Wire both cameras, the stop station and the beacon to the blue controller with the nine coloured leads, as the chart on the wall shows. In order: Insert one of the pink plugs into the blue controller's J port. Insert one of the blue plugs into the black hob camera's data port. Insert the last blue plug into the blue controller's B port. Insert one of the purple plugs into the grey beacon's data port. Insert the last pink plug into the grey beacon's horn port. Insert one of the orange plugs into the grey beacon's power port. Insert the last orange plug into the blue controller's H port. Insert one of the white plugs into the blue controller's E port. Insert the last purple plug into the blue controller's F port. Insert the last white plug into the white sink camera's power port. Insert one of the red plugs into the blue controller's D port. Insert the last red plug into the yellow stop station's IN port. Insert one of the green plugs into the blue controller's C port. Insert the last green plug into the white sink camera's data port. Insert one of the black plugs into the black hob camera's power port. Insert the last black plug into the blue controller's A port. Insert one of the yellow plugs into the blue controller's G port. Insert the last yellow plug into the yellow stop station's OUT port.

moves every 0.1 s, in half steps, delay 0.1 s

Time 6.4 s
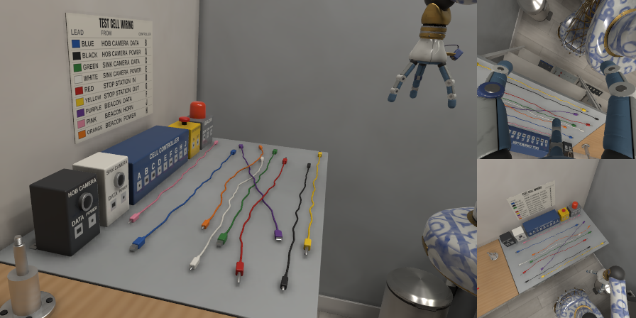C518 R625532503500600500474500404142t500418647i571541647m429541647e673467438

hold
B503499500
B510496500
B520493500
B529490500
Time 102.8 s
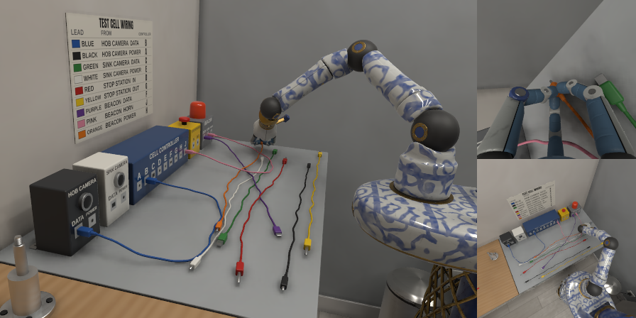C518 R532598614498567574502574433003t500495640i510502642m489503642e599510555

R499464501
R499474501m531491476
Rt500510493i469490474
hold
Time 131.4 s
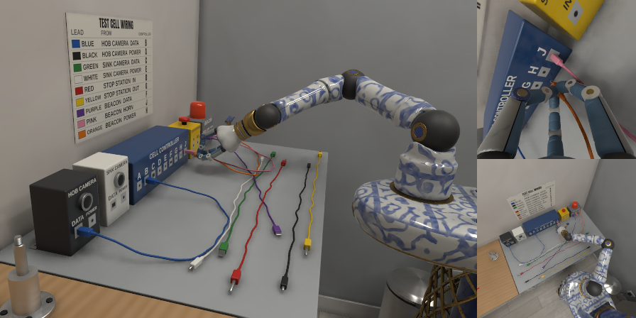C518 R476594543421558521556581486002t500495641i511501644m489501644e596533564

R470504503500498503500
R476502503
R480502502
R486500502
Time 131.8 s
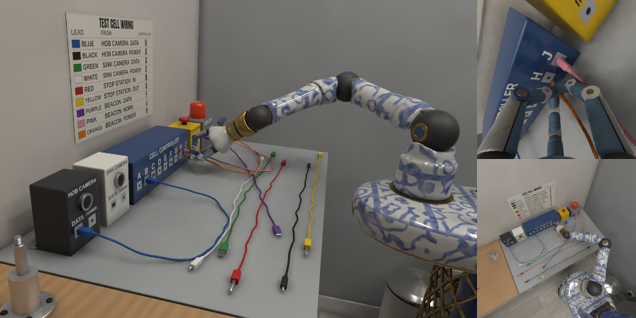C518 R471595544421557520556582486002t500495641i511501644m489501644e592535562

R490498504
R490498504
R490500501
R493502501
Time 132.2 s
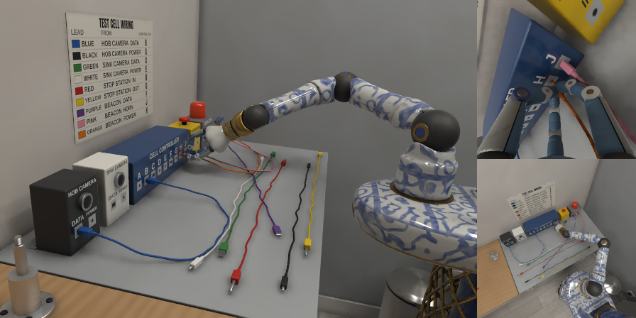C518 R469594544420557520556582486001t500496641i511502644m490502644e591535561

Rt500517488
hold
hold
R491502502
R487500504
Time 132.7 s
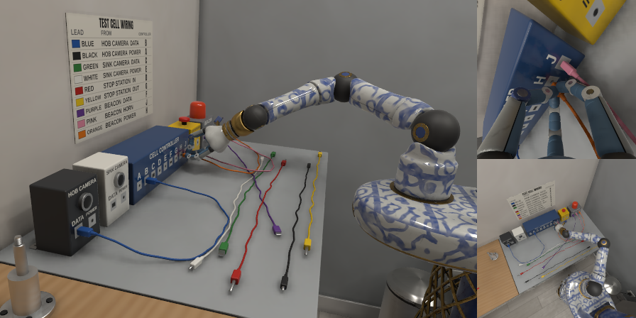C518 R469594545420557520555582486001t500496641i511502644m490502644e591535561

R487500504
R487500504
R486504502
R484506504
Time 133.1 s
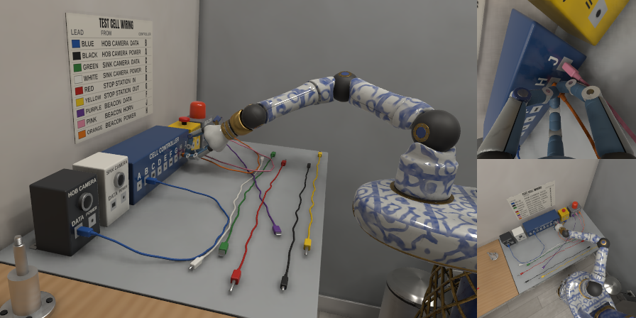C518 R468594545421557520556582486000t500497640i511502644m490503644e590535561

R484506504
R487504504
hold
hold
R496502501
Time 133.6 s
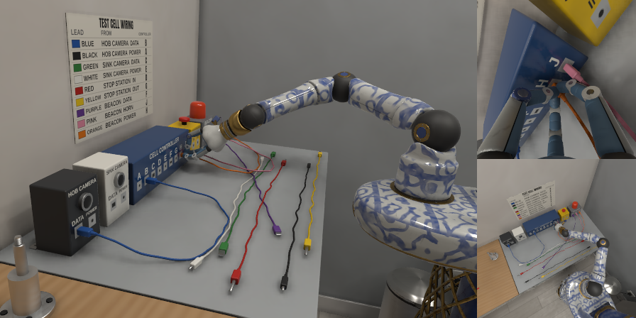C518 R467594545420557520556582486000t500497640i511502644m490503644e589535560

R503500500t500512492i474488481m526488481e504508504
R504500499t500505497i490496495m510496495e504508504
Rt500500499i500501500m500501500
Rt500499499i501501500m499501500
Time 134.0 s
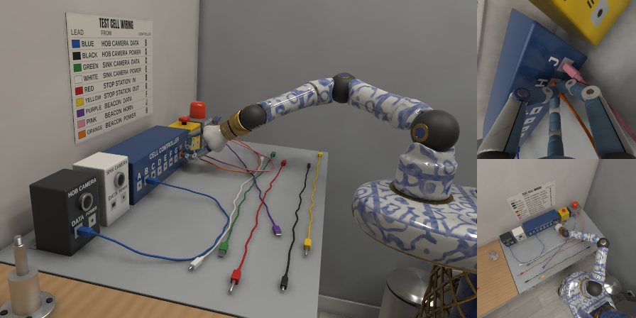C518 R467594545421557520556582486002t500496641i511502644m489502644e590536561

Rt500499499i501501499m499501499
hold
hold
R504494499
R509488498t500498500i501502500m499502500
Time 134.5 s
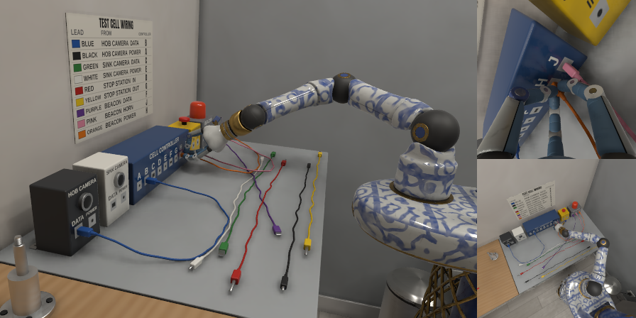C518 R468594545420557520556582486007t500494641i513503644m487504644e590536561

R519482497t500490503i505506501m495505501
R527478494t500488505i506507502m494506502
R531476493t500488505i505506502m495505502
R529478493t500492503
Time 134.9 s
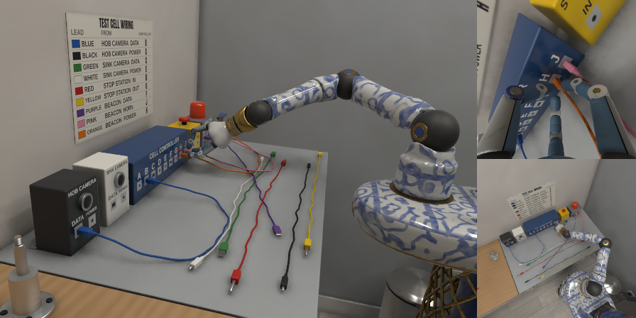C518 R472590544420557520555582486020t500485644i518509645m483508645e593533562

R517486495m499502501
hold
R500500500
hold
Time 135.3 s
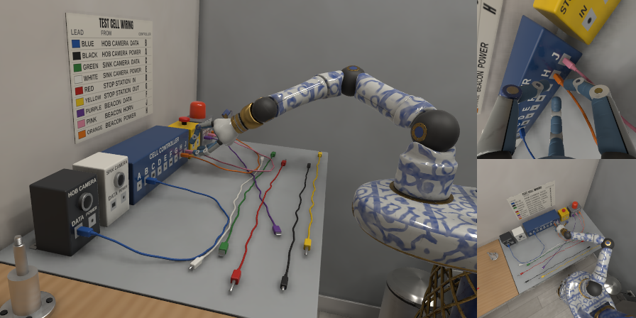C518 R475588543420557520555582486028t500479646i519511646m481511647e596530563

R504498502500502500500t500496500i503502500m497502500
R522490507500512497500t500493500i505503500m495503500
R542482513500524497500
R560484524500536497500
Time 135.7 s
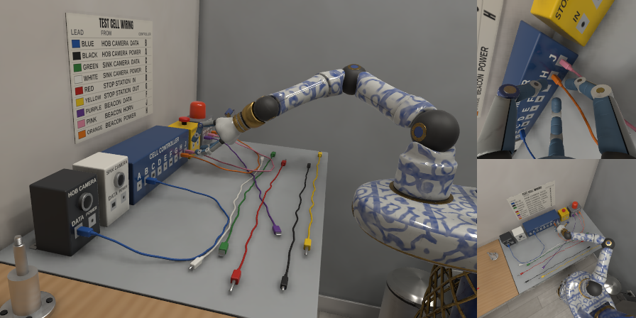C518 R480586544423558527555582481037t500473646i523513646m477513647e598527563

R569490532499544496500
R576496539497550494500
R580502543496556496500e503488497
R580506543496558496500e497494497
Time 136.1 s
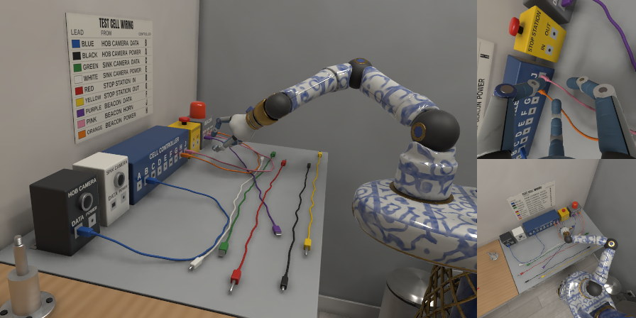C518 R497585553438560550546580461040t500472646i524513646m476514647e601524563

R580506543497558494500e495492494
R580506543497558494500e495494494
R579508545496558496500e494500497
R579510545496558496500e499502501
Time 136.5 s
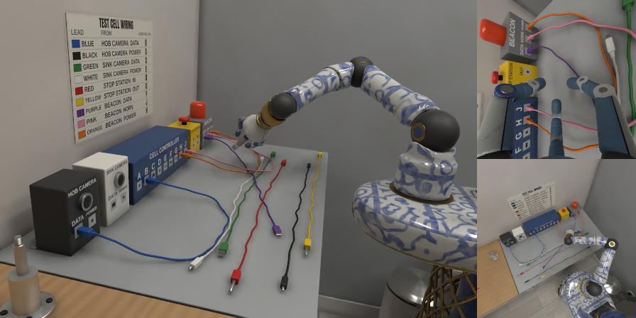C518 R515586563465564569528577443040t500472646i524514646m476514647e601523563

R579512545496558496500e500506503
R572518540497552497500e499504501
R559526535497546497500e495490494
R543532526497536497500e490496495
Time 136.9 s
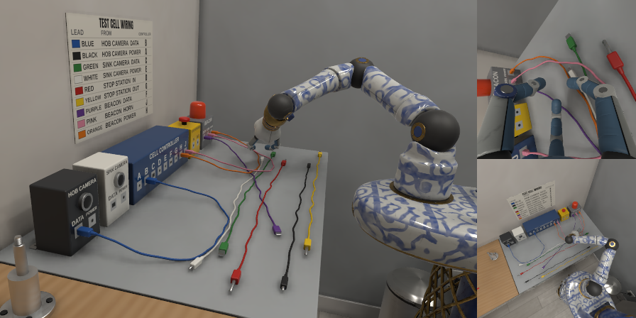C518 R531590572493566575506575434040t500472646i524514646m476514647e602522563

R528536515499524499500
R512524508499512499500
R504508502
hold
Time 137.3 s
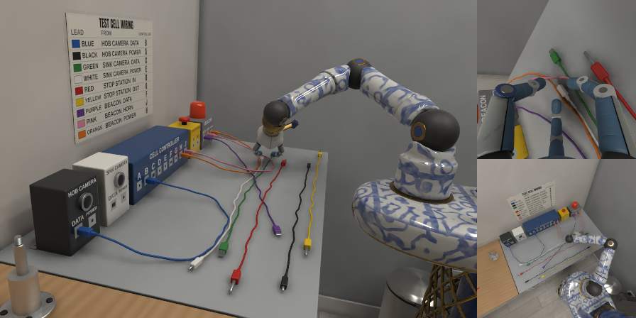C518 R534595574502567574499574433040t500472646i524514646m476514647e600524563

hold
R493506498493504501500t500501500i498499500m502499500
R489510497487508501500t500507500i493496500m507496500
R487514495484510501500t500511500i490495500m510494500
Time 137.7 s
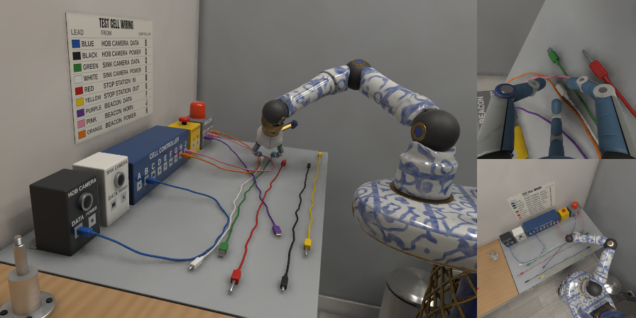C518 R534596573504570571497571430036t500473646i522513646m478513647e599526563

R488516492484512501500t500511500i490495500m510494500
R490518495489508502500t500504501i496498500m505497500
R494520497493504501500t500504501i496498500m504498500
R499520499t500503499i496497498m505497498
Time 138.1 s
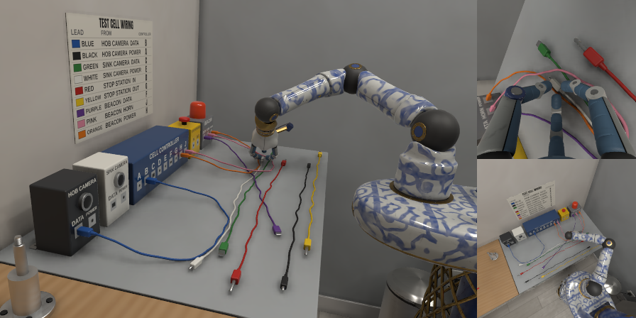C518 R532600572507576565492565425018t500483647i514508646m486508647e598528563

R499518499t500507497i491495496m509495495
R499510501t500503498i495497497m506497497
R501502504t500498500i502501500m498502500
R500498506t500493502i508505503m491506503
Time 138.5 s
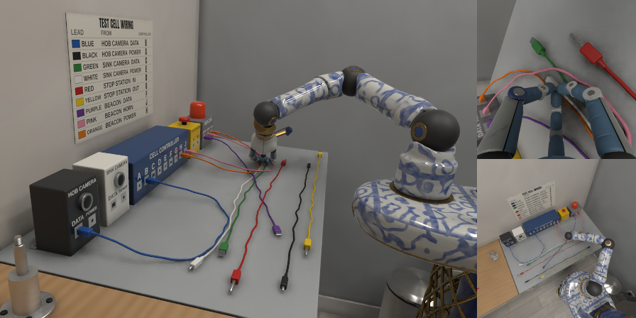C518 R531603572507576564492565424005t500488645i509505644m492504644e597530563

R501498507t500494502
R500498508t500493501i508505502m488508503
R498498510t500497500m490506503
R499500511t500494500i510505501m486509502
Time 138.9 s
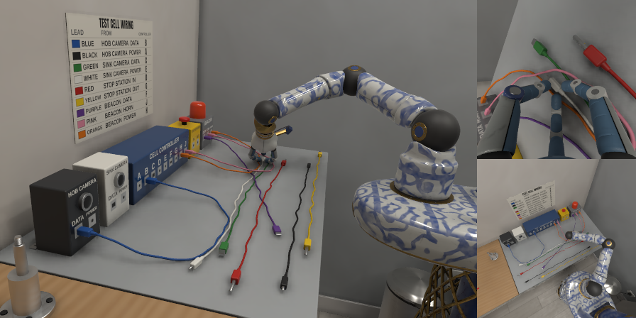C518 R531602574507576564491565424023t500479647i517510646m485509645e598530564

R499500511503500500500i509505500m486509502
R498500510507500499500t500496500i508504500m486509502
R497502508510500499500t500501500i504502501m491506503
R497504506510500499500i501500501
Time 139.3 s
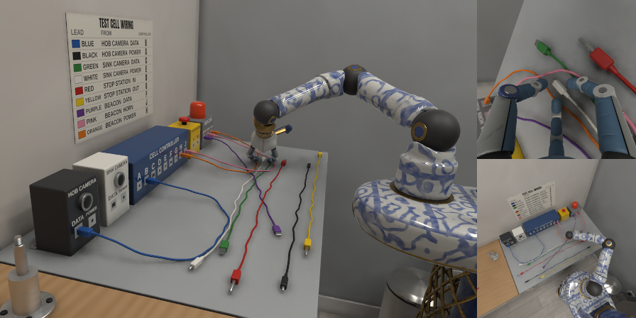C518 R531602575507574566491567426036t500475647i524514646m478513645e598529564

R498506504510500499500i500500501m495503502
R500508503510500499500t500503500i496498500m501500501e489512497
R500508503509500498500i495498500m502499501
R499510501509502498500i495498500m503500501
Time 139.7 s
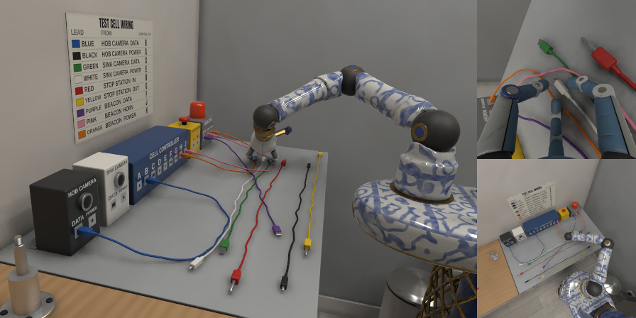C518 R531602576507570571492572431033t500478647i524512647m478511646e596530563

R500512500i495499500m503500501
R500510500504500499500i498501500m501501501
Rt500508497i488497496m510498497
Rt500502500i496502500m502503501
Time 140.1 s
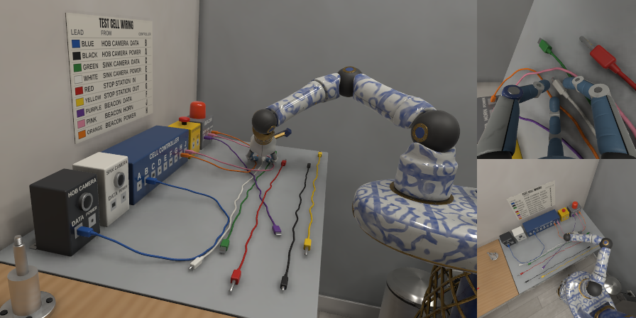C518 R531603575508567574492574434026t500481646i520508646m480507646e594531562

R500508503t500502501i495501501m504501501
Rt500507497i489497495m511497496
Rt500500501i499503501m500503501
Rm500504501
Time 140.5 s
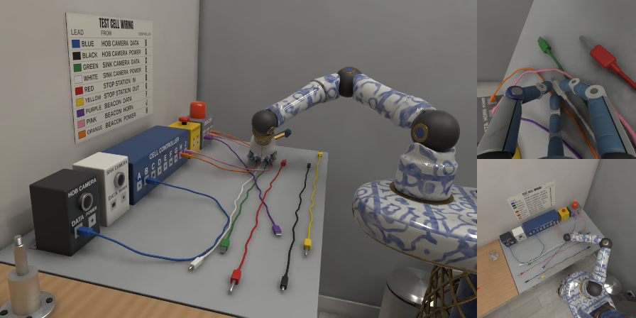C518 R531603575508567574492574434011t500487644i513504644m487505644e593531562

Rt500495502i503506503m497505503
Ri503506503m497506504
R501506501t500503499i499502501m500503501
Rt500509497i492498497m506498498
